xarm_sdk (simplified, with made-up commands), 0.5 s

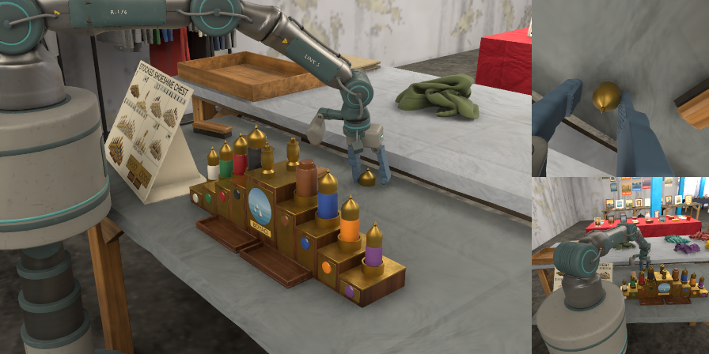R 777 -160 737, 16 13 -98, -63 77 0, 58. Base. Camera -52 -1373 1340, 39 84 -38, 90 -43 -3
arm.set_servo_cartesian([777.4, -160.4, 736.7, -179.8, 12.0, -140.7])
arm.set_gripper_position(550)
base.move(0.0, 0.0, 0.0)

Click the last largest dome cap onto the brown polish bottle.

arm.set_servo_cartesian([777.8, -160.4, 737.2, -179.4, 12.0, -140.5])
arm.set_gripper_position(282)
